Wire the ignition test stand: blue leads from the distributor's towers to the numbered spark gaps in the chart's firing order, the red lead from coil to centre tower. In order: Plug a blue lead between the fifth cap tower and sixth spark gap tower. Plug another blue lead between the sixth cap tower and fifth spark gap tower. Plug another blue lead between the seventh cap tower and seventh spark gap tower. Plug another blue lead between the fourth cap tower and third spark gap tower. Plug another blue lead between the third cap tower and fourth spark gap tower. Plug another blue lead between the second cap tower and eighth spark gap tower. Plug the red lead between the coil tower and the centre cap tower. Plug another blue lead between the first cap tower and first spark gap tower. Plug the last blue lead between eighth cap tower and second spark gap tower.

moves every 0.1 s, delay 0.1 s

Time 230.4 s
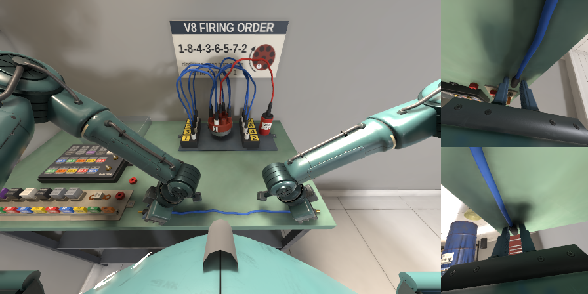C543 R570614300565576500499500600017e595527303 L445614299436577500500500400019e424523308 E500543

hold
hold
hold
R500494502501501501500 L501494502501499500500
R501488504501502503500 L501488504502497499500
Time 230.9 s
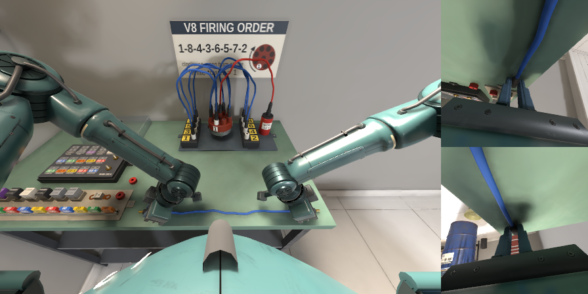C543 R570614300565576500500500600014e595527303 L445613299436577500500500400014e423523308 E500543

R501487504502504506500 L501486504504494496500
R500488504503505508500 L501487504506491495500
R500487506503507510500 L503487506509488493500
R501486508504508512500 L504486508510487492500
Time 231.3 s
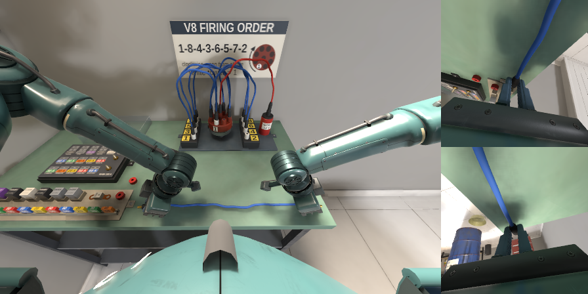C543 R570608303557582499506497600014e601523298 L446608301441581500510507401014e419519305 E500543

R501486509504508512500 L504485509510487492500
R500486509504508512500 L504486509510486492500
R500486510504509512500 L505486510510486492500
R500486511505508513500 L505486511510487492500
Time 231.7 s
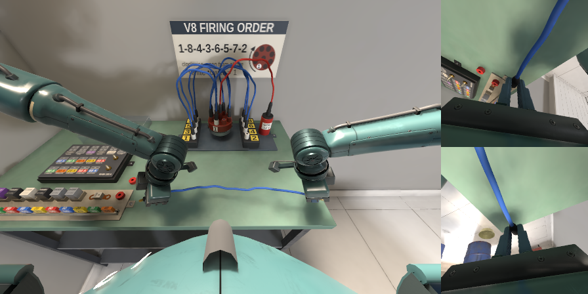C543 R570602306541591498520493598014e612521288 L448601305451587502532520407014e412515301 E500543

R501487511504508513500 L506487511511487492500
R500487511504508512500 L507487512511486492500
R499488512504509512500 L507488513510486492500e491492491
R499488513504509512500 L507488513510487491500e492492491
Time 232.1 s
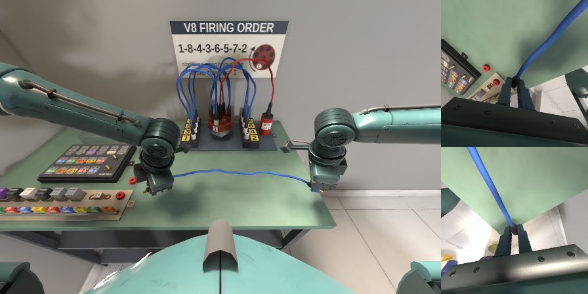C543 R570596311522597500533492594014e621522277 L451595310461592507553528420014e406512297 E500543

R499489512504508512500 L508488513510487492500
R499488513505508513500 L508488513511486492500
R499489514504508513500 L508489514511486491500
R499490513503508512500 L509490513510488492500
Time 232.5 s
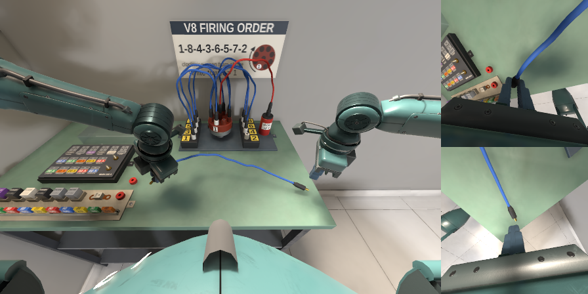C543 R570591317504600505546494589000e626524270 L454591315471594515572532438014e403509293 E500543

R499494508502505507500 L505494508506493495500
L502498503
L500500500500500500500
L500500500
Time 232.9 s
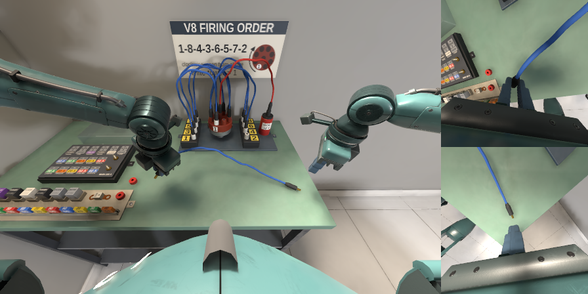C543 R570588320495600507552496585000e628526266 L456588318475595519579532447014e402509292 E500543

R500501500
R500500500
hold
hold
